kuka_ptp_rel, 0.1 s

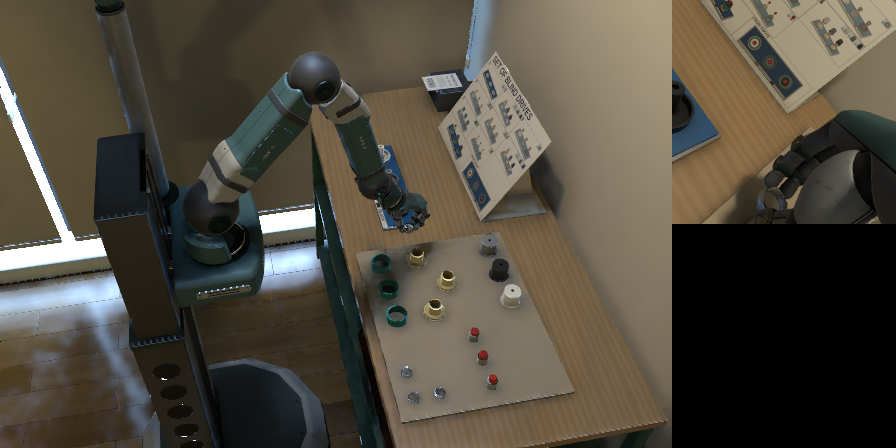R joints -14 39 125 -20 0, 533 133 105, 0 0 -100, 97 25 0, 18, tips 15 30 124, 24 62 125, 7 64 125. Torso joints 677. Base. Camera 120 -1072 1434, 13 68 -72, 98 -20 -1

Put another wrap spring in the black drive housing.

PTP_REL {A1 -2.44, A2 0.99, A3 -2.23, A4 1.17, A5 -0.06}
GRIP(3.3)
